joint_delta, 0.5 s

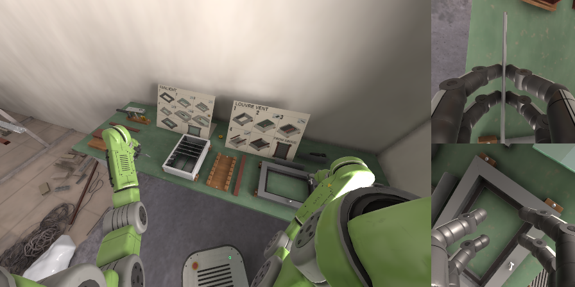R joints 56 -27 53 104 125 142 -118, 294 -509 140, 20 -30 -93, -98 -14 -17, 36, tips 18 -26 147, 18 26 147, -18 26 147, -18 -26 147. L joints 11 10 44 59 141 106 -66, 655 337 116, 41 18 -90, 87 -37 32, 0, tips 18 8 146, 18 -7 146, -18 -7 146, -18 8 146. Torso joints 751. Base. Camera 109 -14 744, 64 -12 -76, -18 -98 0

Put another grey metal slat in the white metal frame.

R500500500500500500500499t500500501i500500500m500500500r500500500 L421388587606478616520500t500488494i500519490m500520490r500480490 B500500500
